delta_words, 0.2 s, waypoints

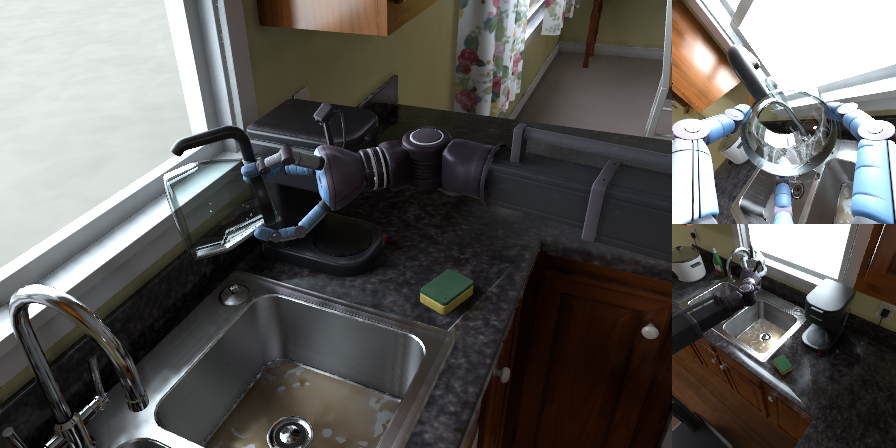R -134 405 713, -98 5 -21, -5 89 44, 91, tips 0 -49 146, 48 31 147, -49 26 147. Camera 1705, -3 55 84, 100 6 0

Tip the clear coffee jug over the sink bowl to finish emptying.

R up 2 tipaway 0 close 15t500536489i451469479m551473479
